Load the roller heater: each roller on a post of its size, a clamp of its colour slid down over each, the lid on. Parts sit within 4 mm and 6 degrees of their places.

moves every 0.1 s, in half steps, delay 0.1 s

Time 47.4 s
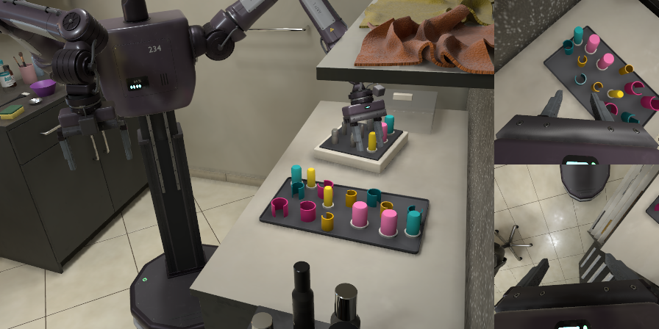C529 R409621469500600500597500525110e354543521 L572662529511590457404499473053e530551607

L464496404496512498500
L464498406496514498500
L464504406494516498500e504522428
L468524416494514500500
L474552434
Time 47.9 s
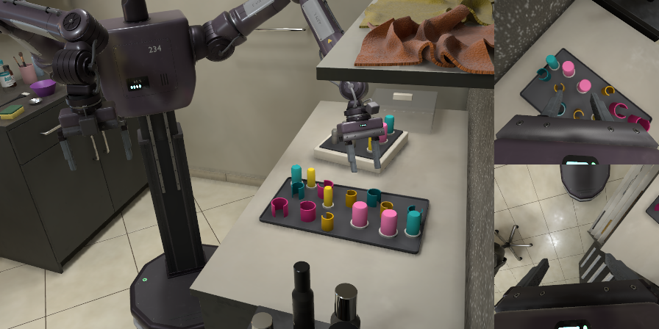C529 R409621469500600500597500525110e354544521 L563664502507588453401500486053e532558590

L482562460
L492554484
L496534498
L496512504
hold
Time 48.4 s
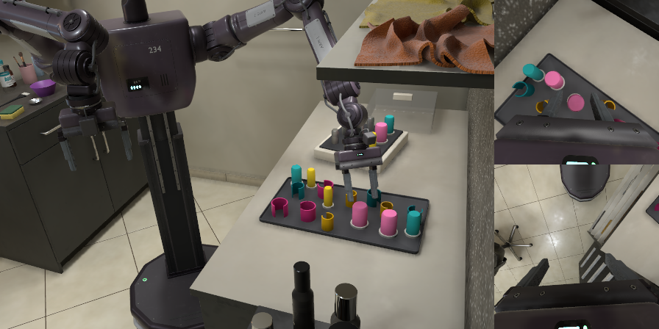C529 R410621469500600500597500525110e353543521 L560678495505588452401499488053e533565582

hold
hold
L500512500
L500530502
L498544502
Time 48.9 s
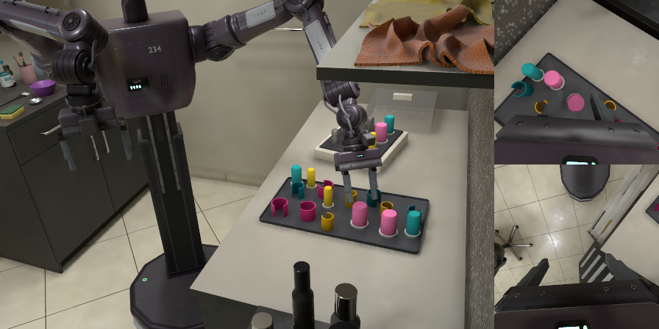C529 R409621469500600500597500525110e354544521 L560680494505588452401499488053e534567580

L498548502
L496542502500500498500
L498534504
L498516502
hold
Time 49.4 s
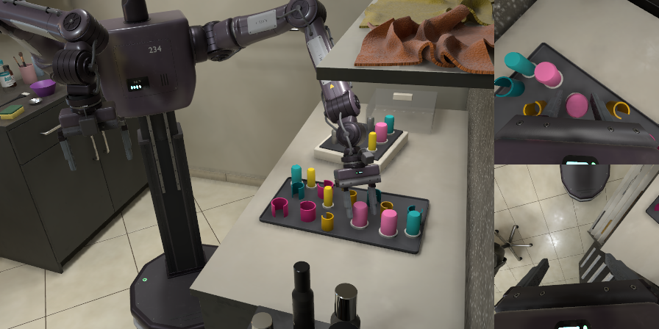C529 R410621469500600500597500525110e354544521 L560692494506588452401500488053e534574576

L498496502
L498498504500500500482
hold
hold
hold
hold
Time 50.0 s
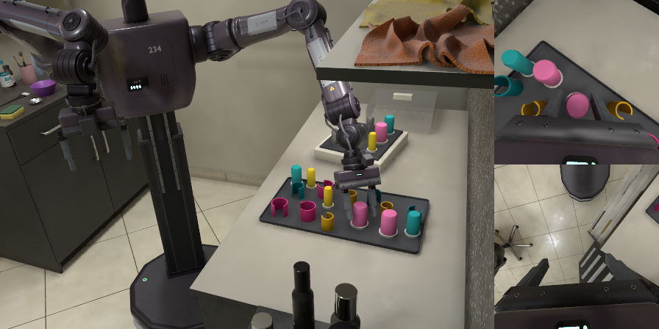C529 R410621469500600500597500525110e354544521 L560692495506588452401500488052e534574576

hold
hold
hold
L496474502500500500494
L496448502
L496420500
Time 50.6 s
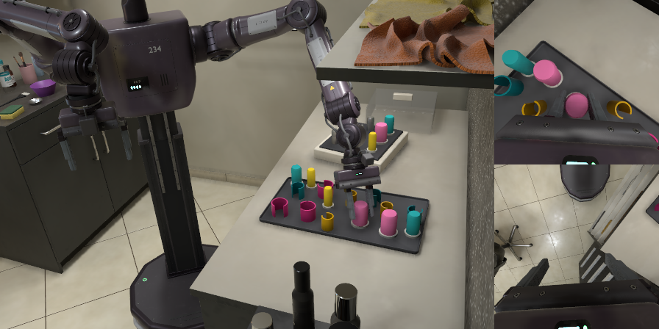C529 R410621469500600500597500525110e354544521 L560688495506588452401500488039e534571578

L498402504
L502396514
L506402530
L516430560
L524460588e496472568
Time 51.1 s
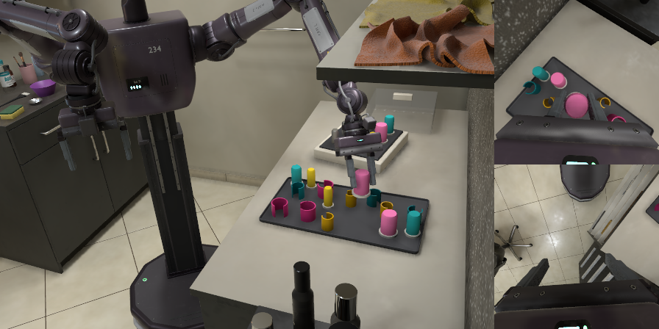C529 R409621469500600500597500525110e354544521 L562663499506588452401500488039e532557593

L528484602e496480568
L528496604e494486564
L526500606e490488556
L526498604e486484550
L526498604e484484542
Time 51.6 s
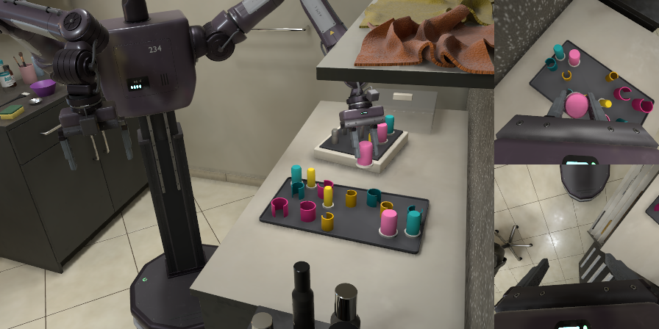C529 R410621469500600500597500525110e354544521 L570660527506588452401500488039e529551612

L528498604
L526500604
L528498604
L528498604
L528498604
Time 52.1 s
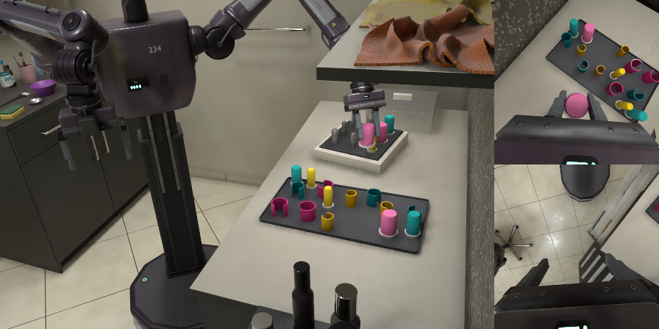C529 R410621469500600500597500525110e354544521 L578660556506588452401500488039e524547622

L528498604
L528498604
L528498604
L528498604
L528498604
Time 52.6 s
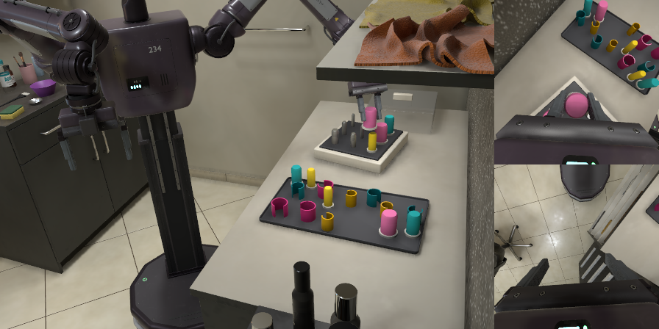C529 R410621469500600500597500525110e354544521 L587660585506588452401500488039e522548629

L528498604
L528500602
L526502596
L516514570
L508524538
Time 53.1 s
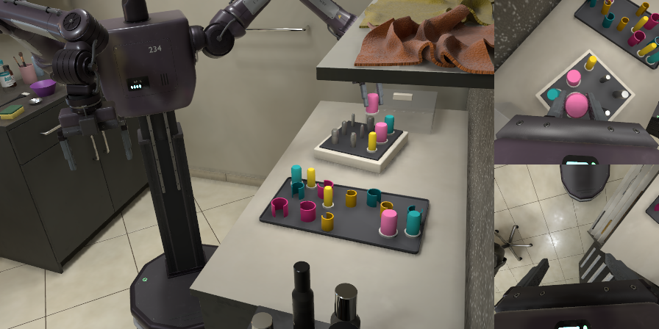C529 R410621469500600500597500525110e354544521 L595661612506588452401500488039e524555636

L502516516
hold
hold
hold
L496516502
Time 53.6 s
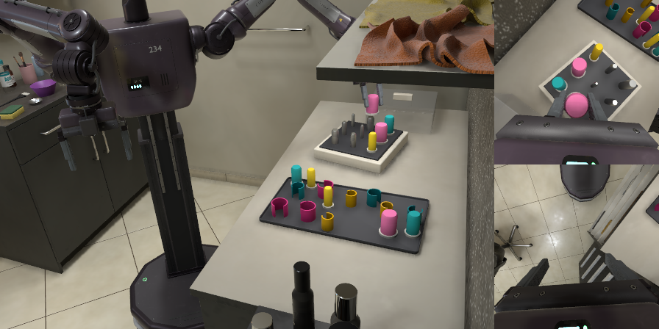C529 R409622469500600500597500525110e354544521 L596664615506588452401500488039e525557637

L496534504
L498548502
L498552502
L498554500
L498548500
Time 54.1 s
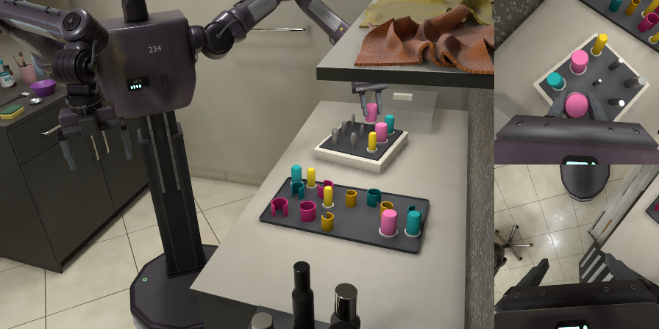C529 R410621469500600500597500525110e354544521 L595676616506588452401500488039e529566637

L500526502
L500506502
hold
hold
L500502500500500500512
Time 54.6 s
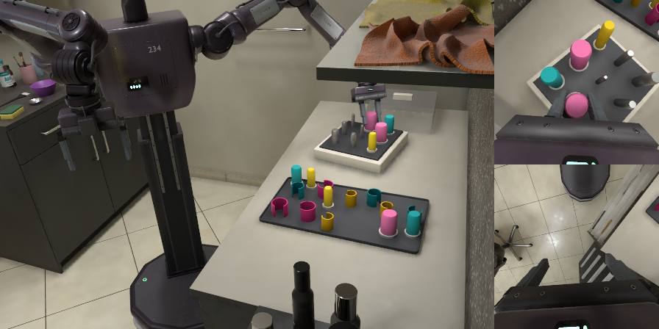C529 R409621469500600500597500525110e354544521 L595681615506588452401500488039e530568637

hold
hold
hold
L496494502
L494470504
L494446502
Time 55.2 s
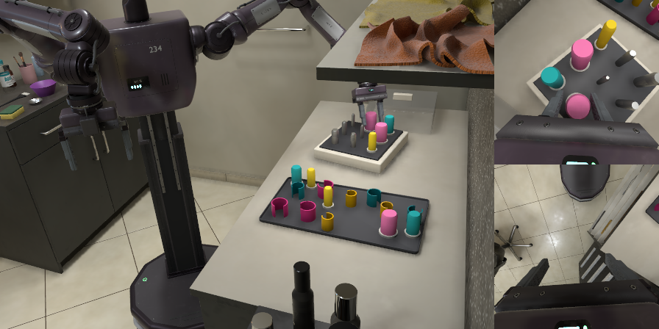C529 R410621469500600500597500525110e354544521 L596680615505588452401500488051e530567637

L492422494
L486410480500500500487
L470434450
L454470418
L446492404
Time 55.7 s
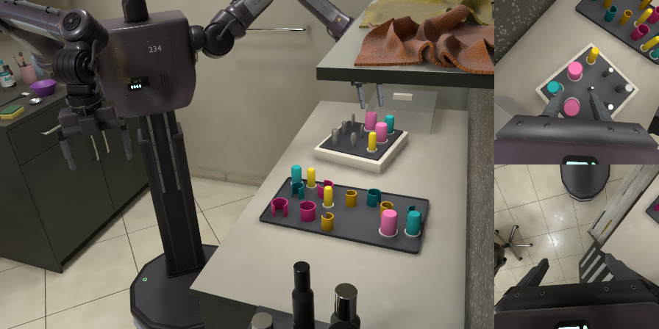C529 R409621469500600500597500525110e354544521 L591663607506588453401500488051e522551633

L444498404
L444498404
L444496404
L444496404e494488486
L444498404
